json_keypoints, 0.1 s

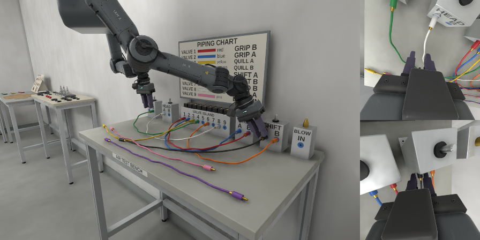R 644 -382 69, 43 -23 -87, 50 -75 44, 19. L 228 73 114, 12 8 -99, 74 -68 4, 27. Base. Camera 215 -1103 344, 15 95 -26, 99 -16 -3
{"right": {"points": [593.1, -354.3, 174.0, 634.6, -367.2, 60.4, 654.1, -396.7, 77.8]}, "left": {"points": [213.7, 64.0, 233.1, 245.6, 57.8, 115.2, 211.3, 89.2, 113.5]}, "base": [0.0, 0.0, 0.000]}

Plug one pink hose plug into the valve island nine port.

{"right": {"points": [571.6, -354.8, 194.4, 610.3, -365.1, 79.0, 627.4, -404.0, 97.5]}, "left": {"points": [199.2, 57.9, 227.4, 227.2, 57.3, 108.4, 189.1, 84.0, 108.4]}, "base": [0.1, 0.1, 0.000]}
